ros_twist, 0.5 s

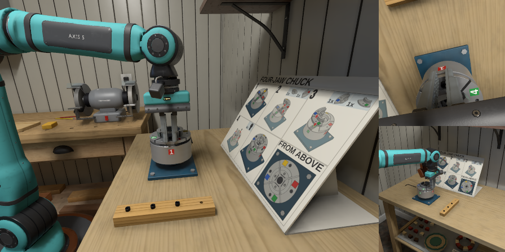R 603 -95 969, 0 0 -100, -100 -8 0, 13. Camera 645 -569 1134, 2 96 -28, 100 -3 -4

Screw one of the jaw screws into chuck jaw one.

twist: {linear: {x: -0.017, y: 0.023, z: -0.001}, angular: {x: 0.00, y: 0.00, z: 0.00}}
gripper: {position: 0.013}
